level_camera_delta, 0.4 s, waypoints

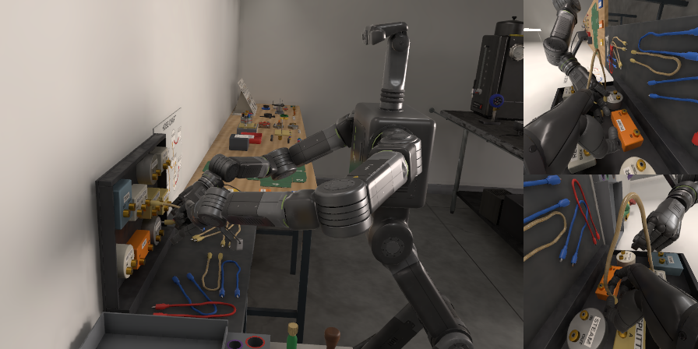R -229 550 1261, -72 69 3, -4 0 -100, 0, tips 17 37 106, 22 52 109, 7 45 63, -10 43 56, -22 42 51. L -199 521 1115, -75 65 16, -20 0 -98, 13, tips 18 -27 106, 17 -67 108, 6 -44 74, -10 -40 66, -21 -39 59. Base. Camera 1513, 1 29 96, 100 -4 0

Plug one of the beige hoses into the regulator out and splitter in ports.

R494480508500501502500t501507497i499492494m500500500r500500500l500500501 L499500500500500500501t500500500i500499500m500500500r500499500l500500499 B500500500
